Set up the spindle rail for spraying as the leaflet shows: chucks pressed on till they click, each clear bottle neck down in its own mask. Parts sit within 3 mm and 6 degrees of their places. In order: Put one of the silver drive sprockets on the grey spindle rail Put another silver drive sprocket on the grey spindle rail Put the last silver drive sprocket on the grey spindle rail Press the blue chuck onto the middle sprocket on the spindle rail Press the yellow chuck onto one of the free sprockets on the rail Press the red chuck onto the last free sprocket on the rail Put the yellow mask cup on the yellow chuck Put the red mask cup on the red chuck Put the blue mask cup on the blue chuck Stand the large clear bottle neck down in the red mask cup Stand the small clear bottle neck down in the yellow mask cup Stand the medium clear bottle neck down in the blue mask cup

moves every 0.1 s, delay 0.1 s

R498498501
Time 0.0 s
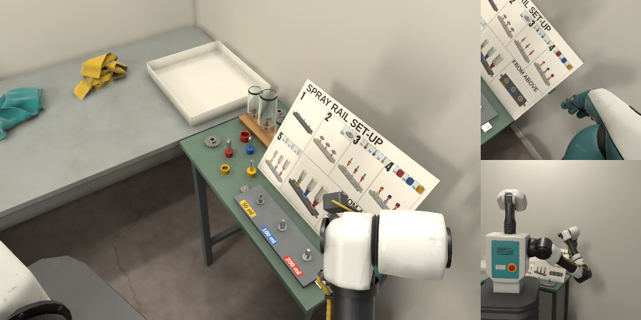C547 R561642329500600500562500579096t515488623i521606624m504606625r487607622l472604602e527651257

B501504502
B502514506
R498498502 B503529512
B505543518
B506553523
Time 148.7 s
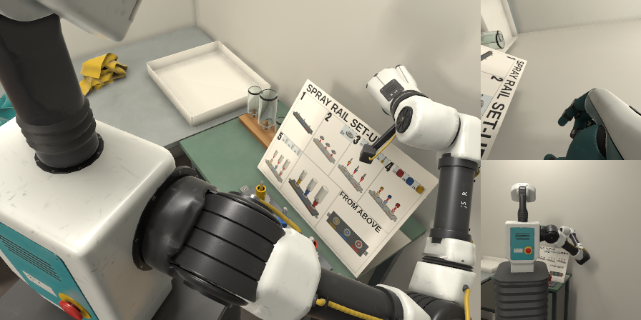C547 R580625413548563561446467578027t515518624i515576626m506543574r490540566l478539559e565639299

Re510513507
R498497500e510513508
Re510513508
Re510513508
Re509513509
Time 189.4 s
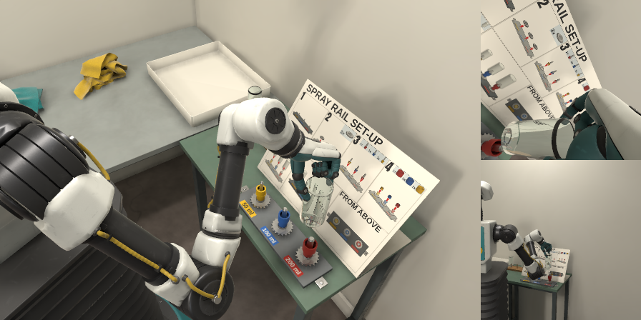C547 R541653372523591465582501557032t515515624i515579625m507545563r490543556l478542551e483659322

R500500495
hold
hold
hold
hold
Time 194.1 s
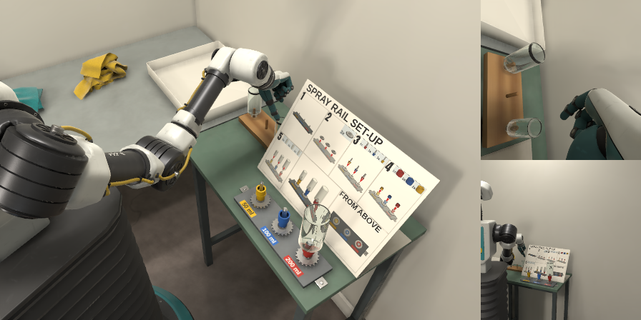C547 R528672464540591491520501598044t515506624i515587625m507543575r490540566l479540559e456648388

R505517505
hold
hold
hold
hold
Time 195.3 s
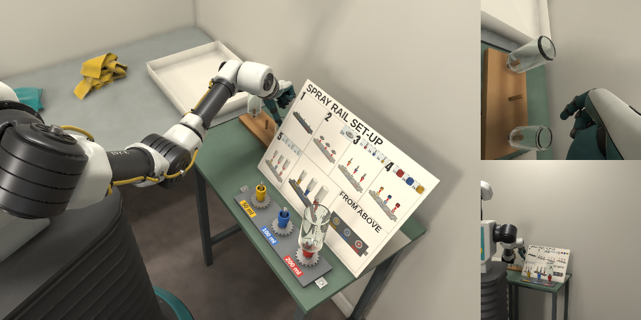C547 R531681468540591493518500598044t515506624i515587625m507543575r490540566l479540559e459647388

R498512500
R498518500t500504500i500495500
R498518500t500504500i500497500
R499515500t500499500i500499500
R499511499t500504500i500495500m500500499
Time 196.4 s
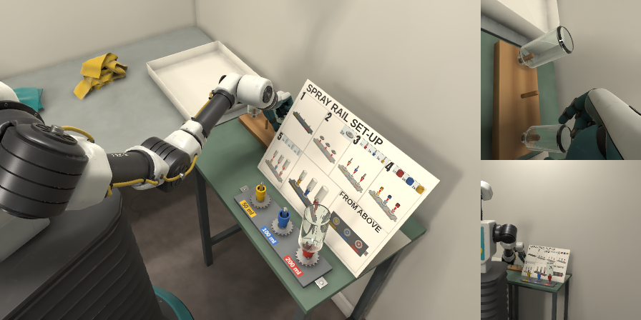C547 R531690468540591493518500598032t515514624i515580626m507543574r490540566l479540559e459649387

Rt500505500i500495500
hold
Rt500505500i500495500
Rt500504500i500495500
Rt500504500i500495500
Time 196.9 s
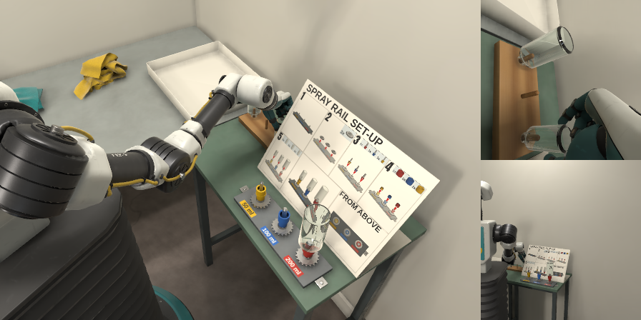C547 R531690468540591493518500598026t515518625i515575626m507543575r490540566l479540559e459649387

Rt500504500i500495500
Rt500504500i500494500
Rt500504500i500494500
R499497500t500501500i500498500
R499490500t500506498i500494498m500500499r500500499
R499480500t501512497i502489497m500500497r500500497l500500497
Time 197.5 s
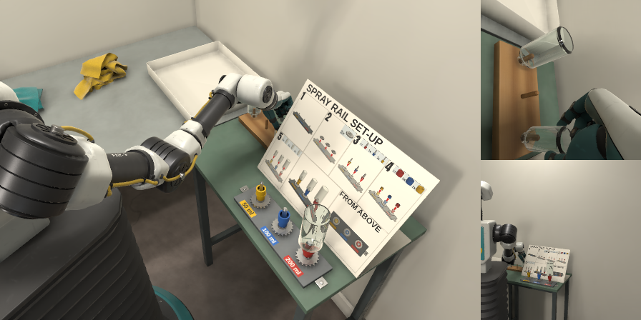C547 R531690468540591493518500598019t515522625i515569626m507543575r490540566l479540559e459649387

R499470500t501515496i502486496
R498466499500499499500m500500497r500500497
R494466497499497499500t501514497i502486496m500500497r500500497l501501498
R489467494499494500500m500500497l501501498
R482467487500489500500i501486496m500500497r500500497l501501498
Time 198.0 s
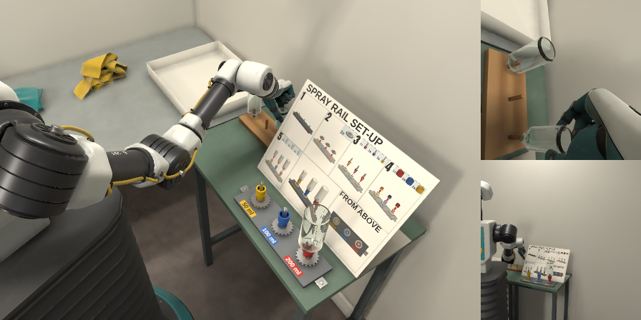C547 R531678467541591493517500599017t515524624i516568625m507543571r490540562l479540556e458648388

R477467479500485500500m500500497r500500497l500500498
R477470471500483500500
R480475464500482501500m500500497r500501498l500500498
R486483454500482501500
R491491447499482501500
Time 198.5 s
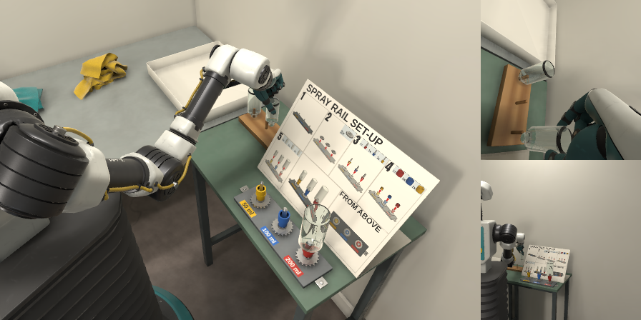C547 R522665458541591503494499600017t515523624i515568625m507543566r490540558l479540553e455653383

R495497442499483500500m500501498r499501499l500501499
R497501441499485501500
R497503441500486501500
R495505441500486501500m500501499r500501499
R491505443500486501500
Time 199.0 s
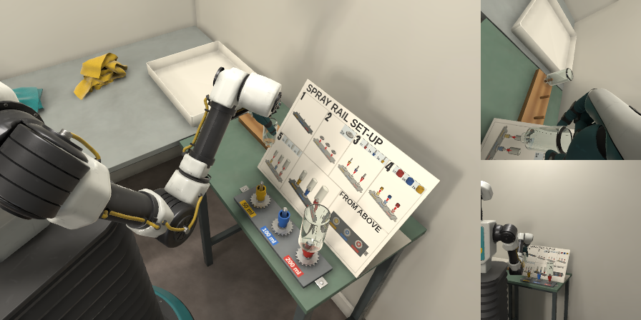C547 R519663433539591513469500595018t515523624i515568625m507544563r490542557l478542552e464664360

R488505448499487501500
R487504459499489501500
R489504471499491501500
R492502484500495501500
hold
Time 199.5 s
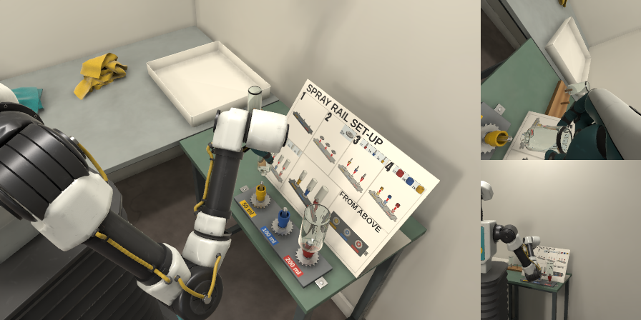C547 R515666411536591520451500587018t515523624i515568625m507545563r490542556l478542551e478663324

hold
hold
Rt500515497r500501499l500500499
hold
R499499501
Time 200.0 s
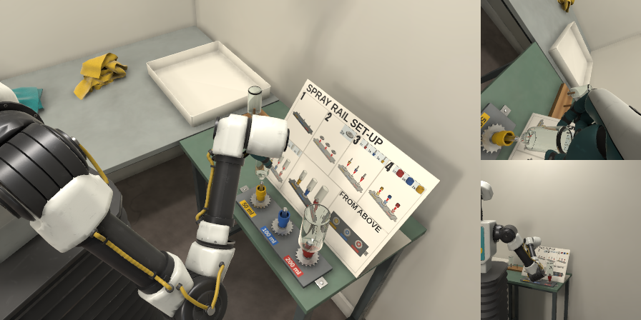C547 R514667409535591521449500586018t515523624i515568625m507545563r490542556l478542551e479661320

R499503501499500499500
R499508501498500499500
R499510500498500499500
R499510500
R498510500
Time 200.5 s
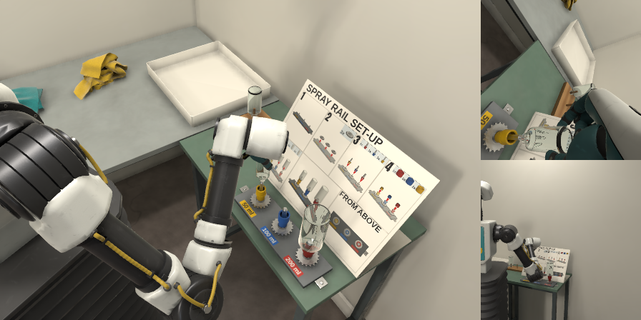C547 R514669409536591519449501586018t515523624i515568625m507545563r490543555l478542551e477663322

R499513500500500499500
R499517500
R499520500
R498518501
R499513501
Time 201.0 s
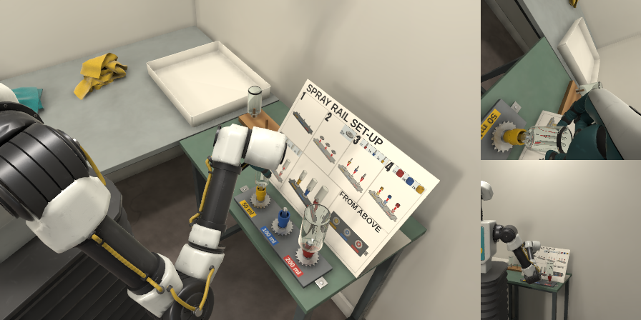C547 R514677409536591519449502586018t515524624i515568625m507545563r490543555l478542551e473665321

R499507500
R499502500
hold
hold
hold
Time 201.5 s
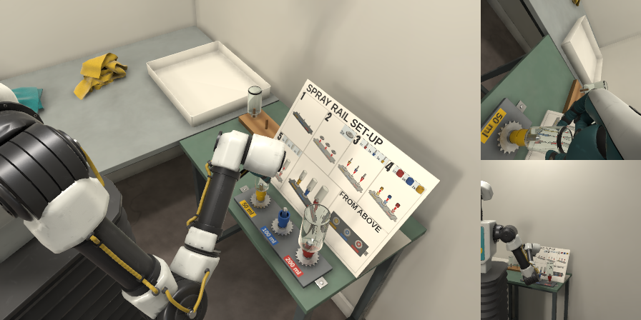C547 R514681409536591519449502586018t515524624i515568625m507545563r490543555l478542551e470666321

hold
hold
R499499501
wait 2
R499499501t500507499i501493499
R499498501t501500500i500499500
Rt500498500i500502500
Rt500496500i500504500
Rt500490500i500511500m500499503r500499502l500499501
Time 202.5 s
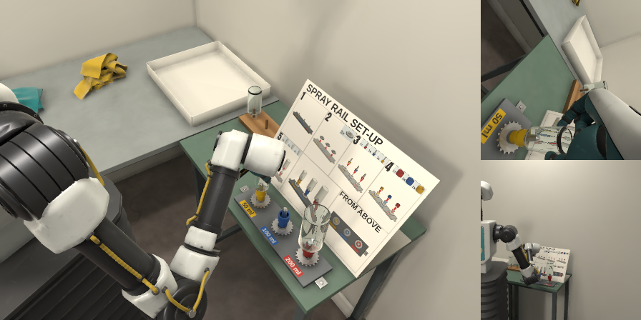C547 R514681409536591519449502586021t515521624i514570625m507545563r490543555l478542551e470666322

R499497501t500486500i500515500m500499506r500498506l501498505
R499488501t501490500r500499504l500499504
R499479501i501506500m500500506r500497504l501498504
R500473506m500500505r500499505l501499504
R502476514500499500500m499499505l501499504
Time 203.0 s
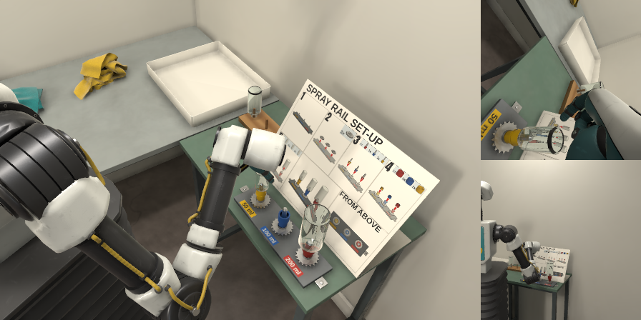C547 R514676410536591519449502586041t515509625i515585625m507544570r490540561l478539556e472666322

R504478530501498500500
R506482544501497499500r500500502
R505486557501497499500l500500501
R504491562501498498500
R501497564
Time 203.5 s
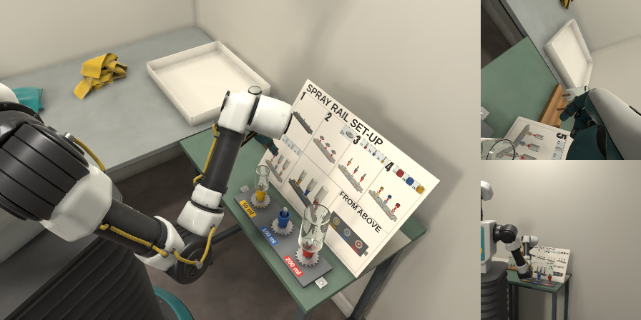C547 R517668427536591522446501584041t515508624i515585625m506543574r490540566l479539559e471665345

R500501562501500498500
R498504562501501498500
R498505562502502498500
R498505563502503498500
R498505563502503498500
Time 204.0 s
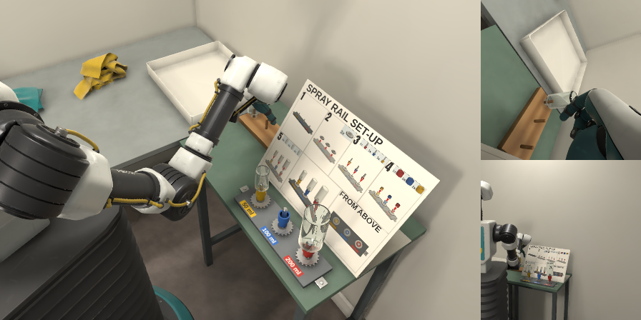C547 R517669457538590523447501585041t515508624i515585625m506543574r490540566l479539560e463656375

R496505563502503498500
R493505562502504497500
R490506559502504497500
R488508554502504498500
R488508544502504498500
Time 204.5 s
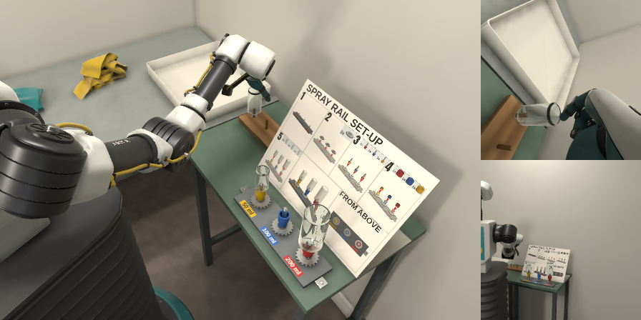C547 R515673486541588522451501587041t515508624i515585625m506543574r490540566l479539560e461640393

R489507534
R491504520
hold
hold
hold
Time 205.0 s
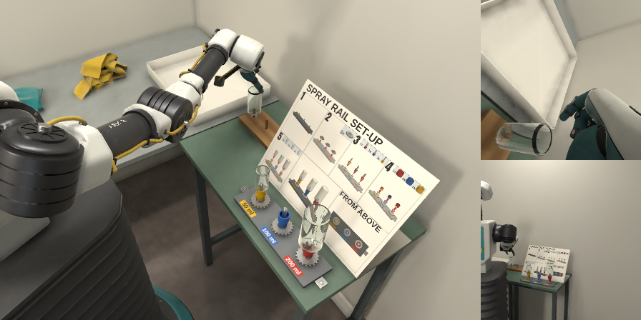C547 R512675498543588522454501589041t515508624i515585625m506543574r490540566l479539560e461627402

hold
hold
hold
R499499498
hold
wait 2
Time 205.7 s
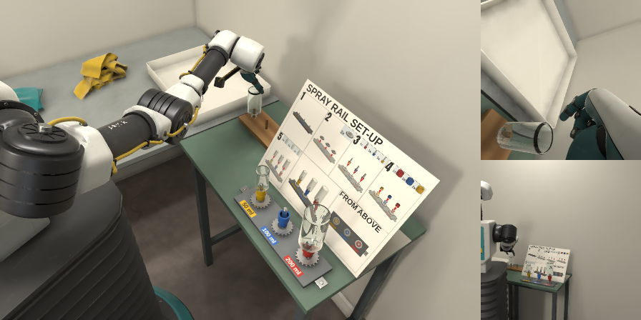C547 R512675498543587522454500589041t515508624i515585625m506543574r490540566l479539560e461628401

R498504499
R498511499
R498517499
R499518500
R499515500
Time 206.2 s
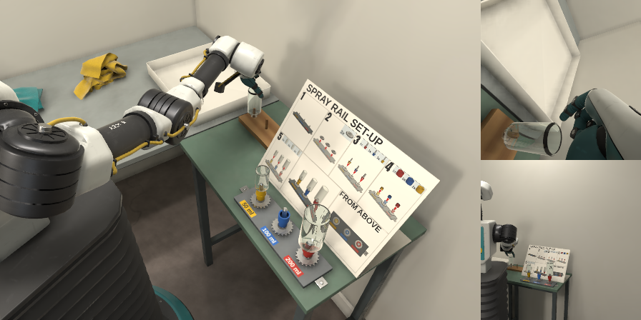C547 R512680498543588522454500589041t515508624i515585625m506543574r490540566l479539560e461628401

R498511499
hold
hold
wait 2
R499499499
Rt500504500i500495500
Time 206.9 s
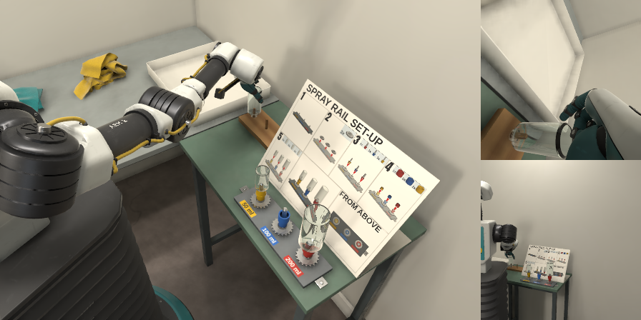C547 R512684498543587522454500589041t515508624i515585625m506543574r490540566l479539560e462627401

hold
Rt500504500i500495500
Rt500503500i500495500
Rt500503500i500495500
Rt500503500i500495500
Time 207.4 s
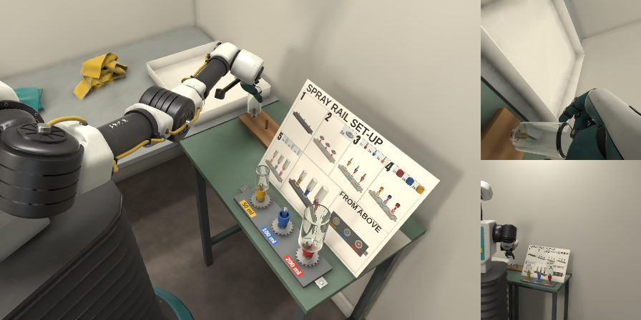C547 R512685498543587522454500589033t515513624i515579625m506543574r490540566l479539560e462626402

Rt500504500i500495500
Rt500504500i500495500
Rt500504500i500495500
Rt500502500i500498500
Rt500507499i500493499m500500499r500500499l500501499
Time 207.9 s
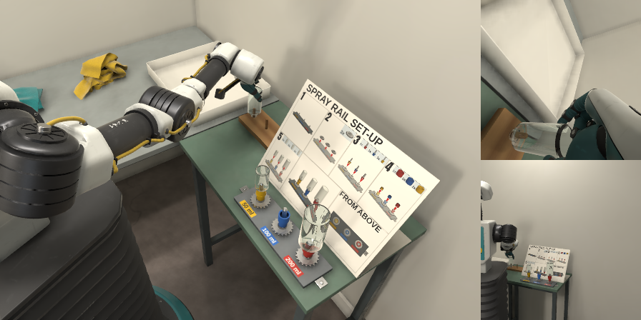C547 R512685498543587522454500589027t515517625i515573626m506543574r490540566l479539560e462626402

R498498499t501513498i501487497m501500497r500500497l501500497
R498493499t501514497i502485496
R498483499t501516497i502484496m500500497r500500497l501501497
R498472500m500500497r500500497l501500497
R498465499i501486497m500500497r500500497l500500498
R500462495500502500500m500500497r500500497l500500498
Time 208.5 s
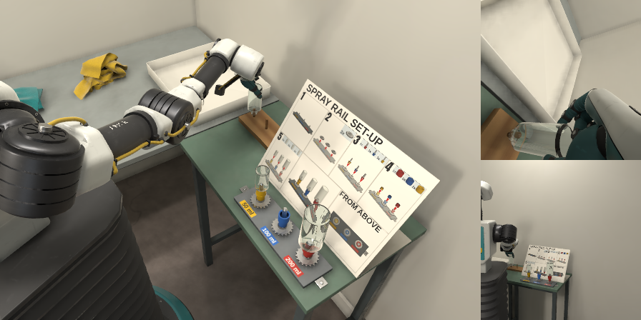C547 R512680498543587522454500589025t515518624i516571625m506543570r490540562l479540556e461628401

R503461487500504500500
R507462476500507500500m500500497r500501497l500501498
R510463463500510500500
R512467453500513500500
R512471446500514500500m500501498r499501499l500501499
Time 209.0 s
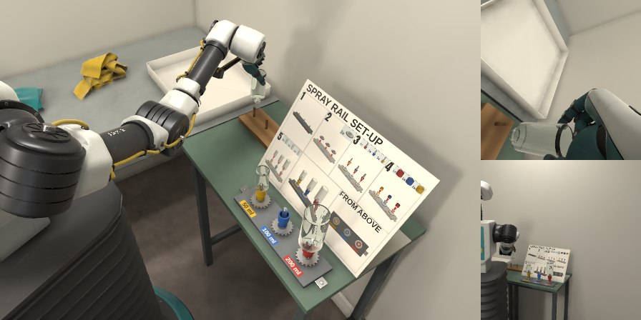C547 R514663490545587519461500592024t515518624i515572625m506543565r490541558l479540553e458635398

R510477443499514500500
R509482441499513500500
R507487440499513500500m500501499r500501499l500501499
R507491439499513500500
R507495438499513500500
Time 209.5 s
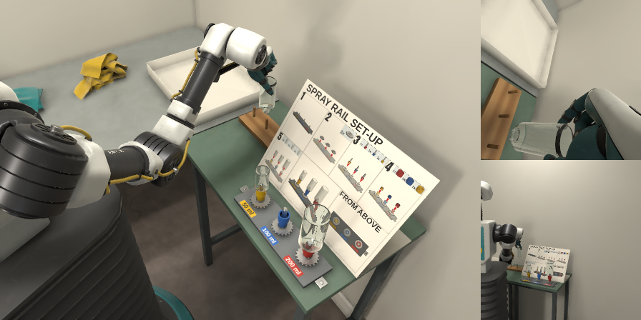C547 R519653463548587510482499598025t515518624i515572625m506544563r490542557l478541552e455649388

R509498438499513500500
R511500438499513500500
R513501439499513500500
R514503439499512500500
R513505439499512500500
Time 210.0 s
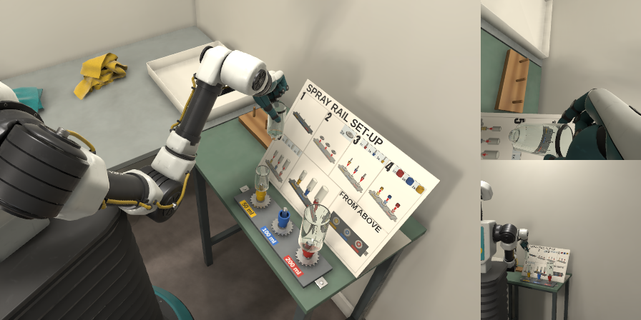C547 R524653434549587500502499600025t515518624i515572625m506545563r490542556l478542551e456660374

R510506440499513500500
R507508440499513500500
R503510441499512500500
R500511442500511500500
R497510450500510500500
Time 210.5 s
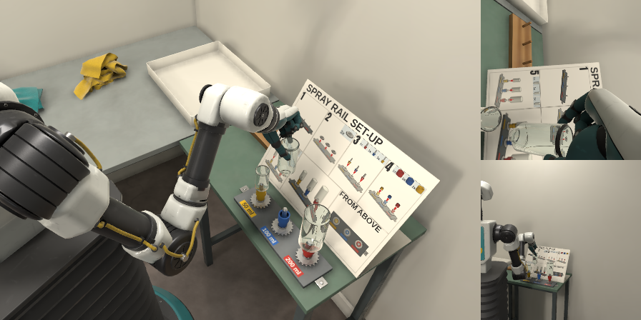C547 R529657406547587489522500598025t515518624i515572625m506545563r490542556l478542551e464668347

R496509460500508500500
R495506475
R497502489
hold
R499499501
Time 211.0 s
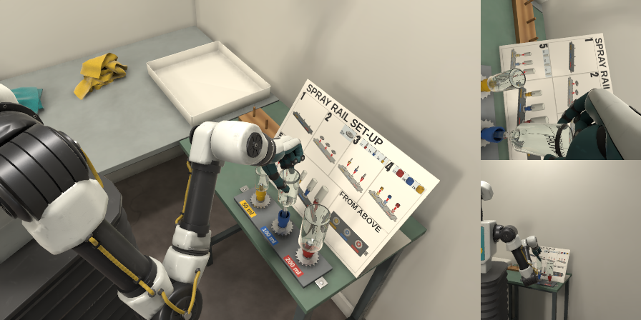C547 R527661388546587485532500595025t515518624i515572625m506545563r490542556l478542551e468667321

hold
R499500501499500500500
R499504501499500501500
R500509502498500501500
R499510502
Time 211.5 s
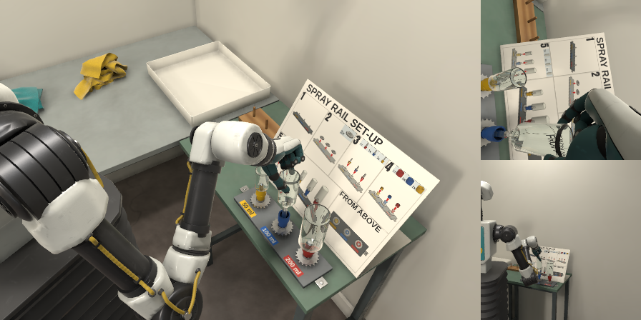C547 R528662389546588484532501595025t515518624i515572625m506545563r490542556l478542551e468667321

R499509502
R499510501
R499513500
R499517500
R498519500
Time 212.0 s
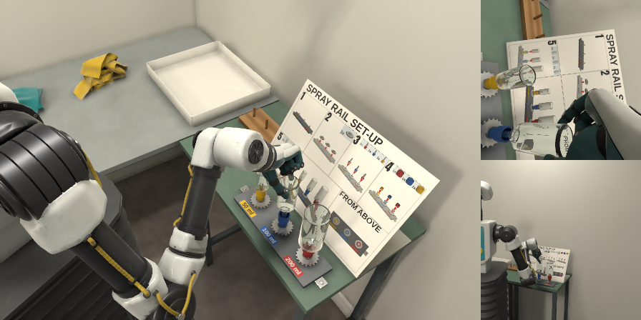C547 R528668389545588483532502595025t515518624i515572625m506545563r490542556l478542551e465669320

R499518501
R499513501
R499507501
hold
hold
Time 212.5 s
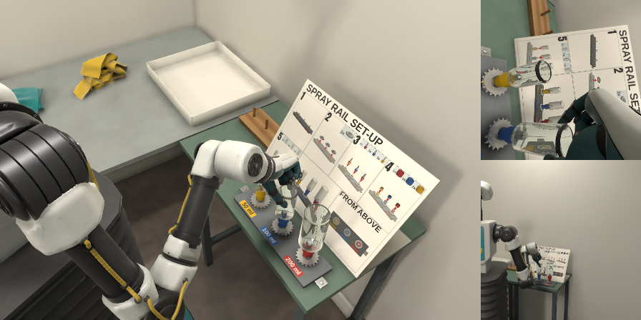C547 R528675389545588483532502595025t515518624i515572625m506545563r490542556l478542551e460670318

hold
Rt500508499i501493499
Rt501500500i500499500
R499498501t500498500i500502500
Rt500496500i500504500
Rt500490500i500512500m500499503r500499502l500499501
R499497501i500512500m500499507r500497503l500500503
R499488500t500495500i500508500m500498507r500499506l500499503
R499478501i500502500m500500506l501498506
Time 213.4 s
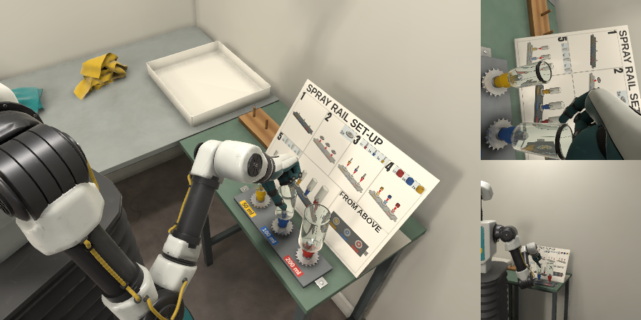C547 R528675389545588483532502595040t515509624i515583625m506544566r490541558l478541552e460670319

R497471503500498500500t500501500m500500505r500499503
R493469506500495500500r500500502l500500503
R485468513500489500500r500500502l500500502
R478469519500485500500m500500501r500500502
R472473525500482500500r500500502
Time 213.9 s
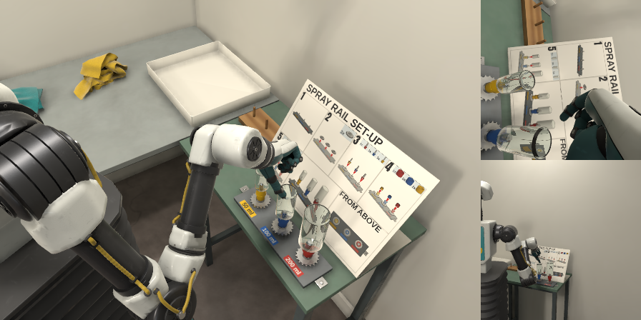C547 R526663391546588486526502597041t515508624i515585625m506543574r490540563l478540558e465669323

R470479526500482500500r500500502
R474485522500484500500
R480490517500488500500
R489494509
hold
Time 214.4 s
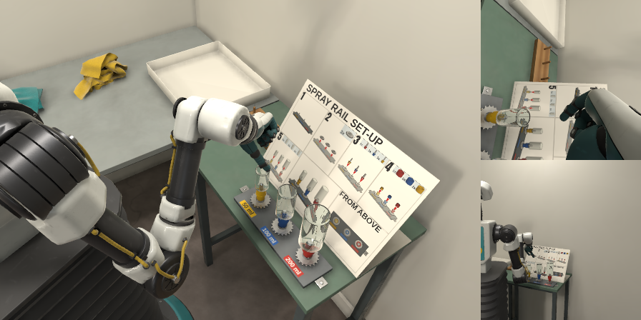C547 R514655402549587499500502600041t515508624i515585625m506543574r490540566l478539559e460670341

hold
hold
hold
hold
R498499502
hold
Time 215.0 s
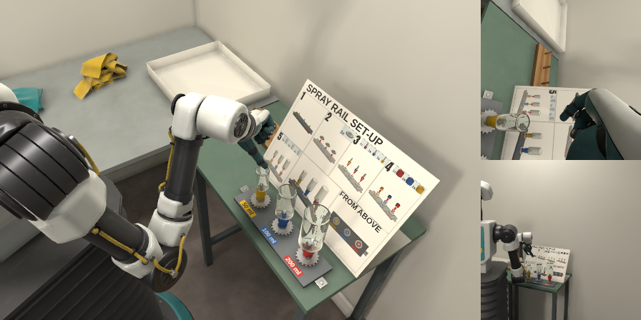C547 R513654402548588499498502600041t515508624i515585625m506543574r490540566l478539559e459670343

hold
hold
hold
hold
hold
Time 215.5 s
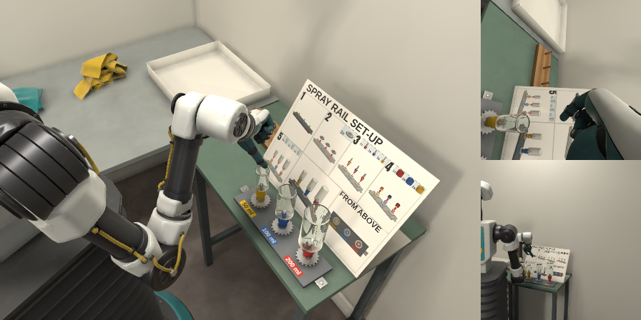C547 R513654403548588499498502600041t515508624i515585625m506543574r490540566l478539559e458670344

hold
hold
hold
hold
hold
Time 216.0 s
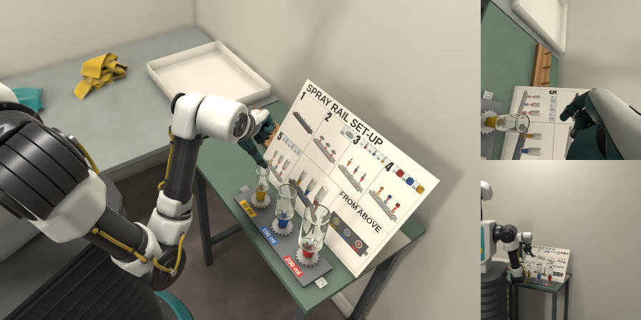C547 R513654403548588499498502600041t515508624i515585625m506543574r490540566l478539559e458670344

done
